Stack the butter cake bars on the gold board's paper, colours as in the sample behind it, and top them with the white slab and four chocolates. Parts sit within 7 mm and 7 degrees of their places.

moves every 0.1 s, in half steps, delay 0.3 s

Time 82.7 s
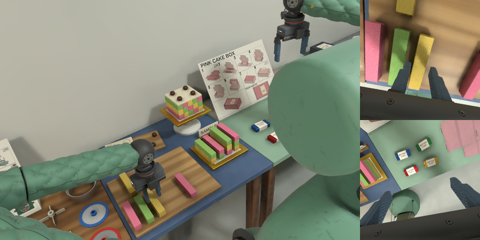C535 R593628519499600500593500537110e690592439 L451704418500600501584500554034e368606332

L500546497499500499500e506524522
L499544496e509522522
L499522499
L500508497
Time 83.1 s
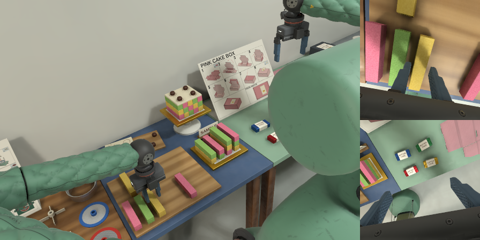C535 R593628519499600500593500537110e690592439 L451708419500600500584500554034e369608334

hold
hold
L500498497500500500489
hold
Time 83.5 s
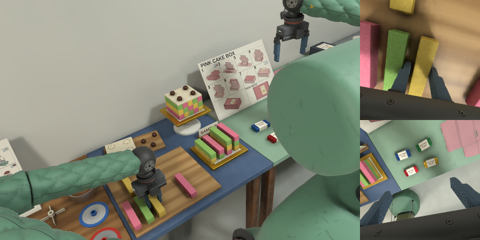C535 R593628519499600500593500537110e690592439 L451712419500600500584500554034e369609334

hold
hold
hold
hold
